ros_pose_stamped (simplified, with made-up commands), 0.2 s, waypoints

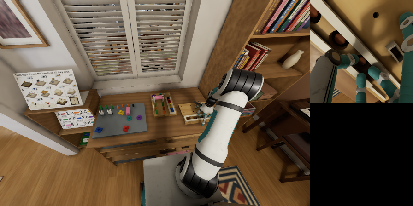R 488 -321 52, 0 0 -100, -10 -100 0, 25, tips 0 -22 146, 93 -30 143, 12 16 147, -12 16 146, -93 -30 144. Base. Head -8 48. Camera 20 174 814, 66 -9 -74, -14 -99 0
pose: {position: {x: 0.4876, y: -0.3214, z: 0.0517}, orientation: {x: 0.999, y: -0.048, z: -0.001, w: 0.001}}
gripper: {position: 0.0252}
thumb: {thumb_x: 0.0000, thumb_y: -0.0216, thumb_z: 0.1465}
index: {index_x: 0.0931, index_y: -0.0305, index_z: 0.1431}
middle: {middle_x: 0.0122, middle_y: 0.0163, middle_z: 0.1465}
ring: {ring_x: -0.0118, ring_y: 0.0159, ring_z: 0.1456}
little: {little_x: -0.0927, little_y: -0.0304, little_z: 0.1437}
base: {forward: 0.0000, left: 0.0000, turn_left: 0.000}
head: {pan: -0.141, tilt: 0.838}

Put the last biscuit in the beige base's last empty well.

pose: {position: {x: 0.4874, y: -0.3212, z: 0.0516}, orientation: {x: 0.999, y: -0.048, z: -0.001, w: 0.000}}
gripper: {position: 0.0340}
thumb: {thumb_x: 0.0000, thumb_y: -0.0242, thumb_z: 0.1461}
index: {index_x: 0.1061, index_y: -0.0344, index_z: 0.1344}
middle: {middle_x: 0.0143, middle_y: 0.0192, middle_z: 0.1469}
ring: {ring_x: -0.0155, ring_y: 0.0213, ring_z: 0.1464}
little: {little_x: -0.1072, little_y: -0.0348, little_z: 0.1336}
base: {forward: 0.0000, left: -0.0001, turn_left: 0.000}
